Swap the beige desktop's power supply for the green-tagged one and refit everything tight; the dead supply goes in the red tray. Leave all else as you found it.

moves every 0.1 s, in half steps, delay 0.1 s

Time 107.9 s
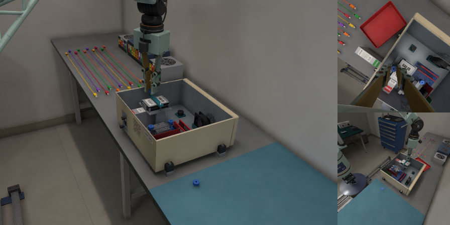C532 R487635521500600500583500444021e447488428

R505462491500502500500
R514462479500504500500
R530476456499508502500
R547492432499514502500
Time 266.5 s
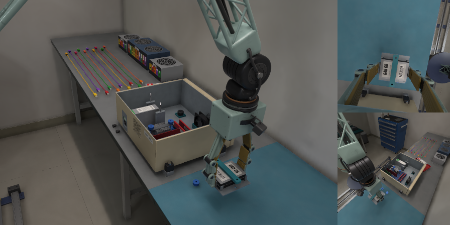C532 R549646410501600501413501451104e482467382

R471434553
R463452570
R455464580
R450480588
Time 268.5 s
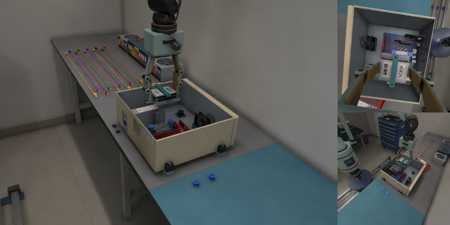C532 R498629500501600498413500451104e444467430

R476512544
R486520529
R492526516
R496524505
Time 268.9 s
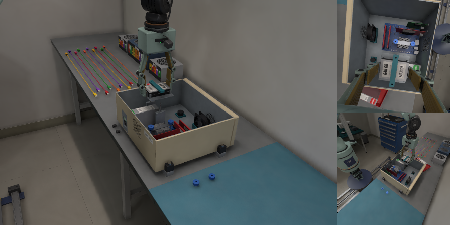C532 R493631510502600499413501451104e441471436

R499516502
hold
hold
hold
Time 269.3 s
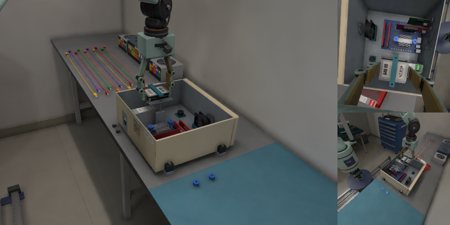C532 R492636511501600500413501451104e442473437

hold
R501498498
R501502498
R501506498501500503500
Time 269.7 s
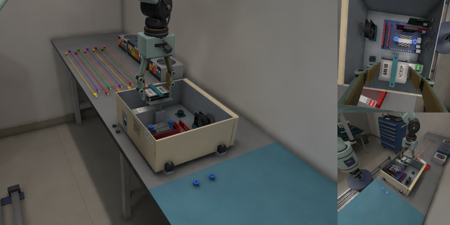C532 R493636511501600500413501451104e442473437

R501508498
R501508498
R500508500
R500510500
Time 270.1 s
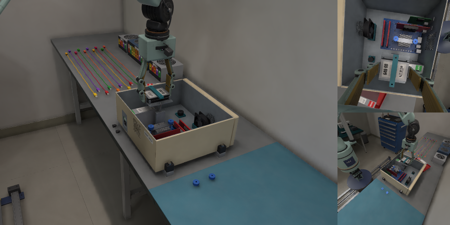C532 R493638511500600501413500451104e444474438

R500510500
R500508500
R500512500
R500510500
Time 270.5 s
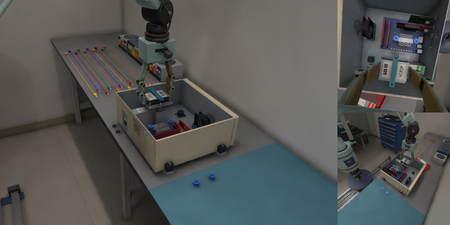C532 R493640511500600501413501451104e444475439

R500510500
R500508500
R500508500
R500508500
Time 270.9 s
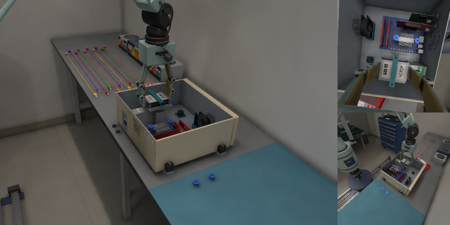C532 R493643511500600500413500451104e445476440

R500510500
R500510500
R500508500
R498508499
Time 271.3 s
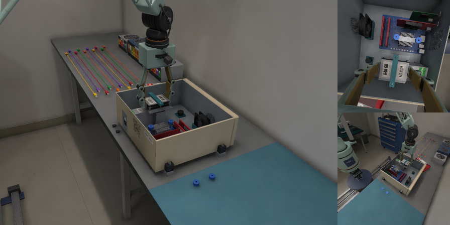C532 R493646511500600500413500451104e446478441

R498508499
R500506500
hold
hold
R501504498500500500518
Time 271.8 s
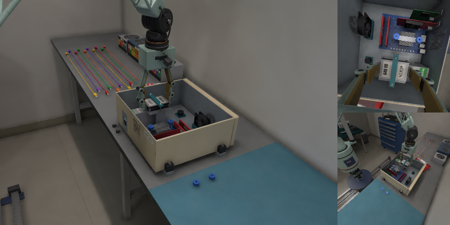C532 R493647511500600500413501451104e446479441

hold
hold
hold
hold
